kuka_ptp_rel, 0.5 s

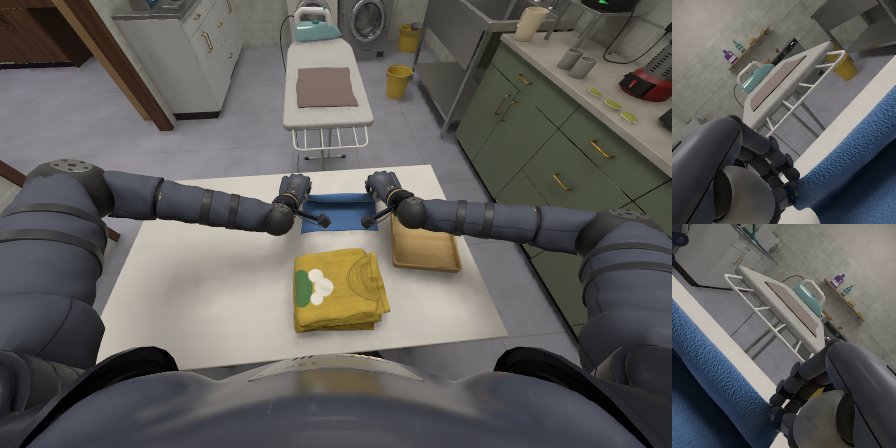R joints 63 44 -97 108 -8 -48 85, 585 -111 82, 46 7 -88, 82 35 46, 0, tips 16 45 121, 21 57 125, 4 55 125, -12 50 122, -28 53 109. L joints 79 34 -118 109 -4 -67 105, 576 98 82, 47 1 -88, -87 19 -45, 0, tips 17 -45 122, 23 -59 126, 4 -55 124, -12 -51 122, -27 -53 109. Torso joints 723. Base. Head 0 57. Camera 120 0 621, 54 0 -84, 0 -100 0

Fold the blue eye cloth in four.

R: PTP_REL {A1 -4.15, A2 0.73, A3 -0.51, A4 1.64, A5 -10.22, A6 -2.33, A7 4.97}
R: GRIP(0.4)
L: PTP_REL {A1 -3.56, A2 -0.34, A3 -1.05, A4 1.23, A5 -7.25, A6 -4.93, A7 2.15}
L: GRIP(0.5)
